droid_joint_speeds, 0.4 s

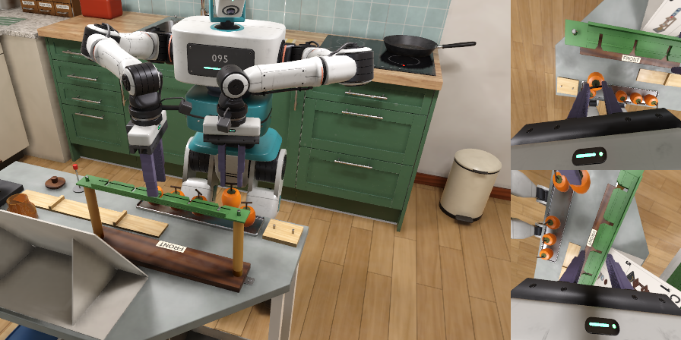R joints 107 6 -104 57 -68 89 131, 558 -36 234, -1 2 -100, 99 13 -1, 52. L joints 109 30 -102 95 -74 87 -106, 471 124 216, 0 0 -100, 20 -98 0, 30. Torso joints 337. Base. Camera 1328 354 806, -83 -17 -53, -22 98 3

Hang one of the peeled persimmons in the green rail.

[0.02, 0.25, 0.10, 0.34, -0.07, 0.07, -0.99, 0.64, -0.11, -0.22, 0.08, -0.61, -0.03, 0.12, -1.00, 0.79, 0.000, 0.000, 0.000, 0.000]
